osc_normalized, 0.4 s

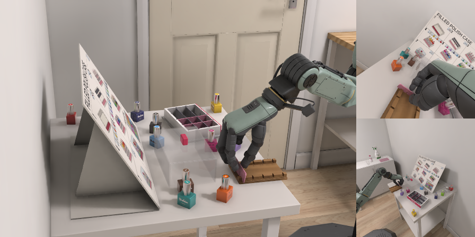R 520 175 36, 7 0 -100, 100 -3 7, 8, tips 19 43 149, 31 70 150, 8 70 149, -13 49 79. Base. Camera 916 1152 632, -22 -88 -42, -97 23 2

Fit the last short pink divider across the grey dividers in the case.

[0.000, 0.000, 0.000, 0.000, 0.000, 0.000, 1.00, 0.000, 0.031, 0.000, 0.000, -0.043, -0.003, 0.000, -0.022, 0.000, 0.000, 0.000, 0.000, 0.000, 0.000, 0.000]
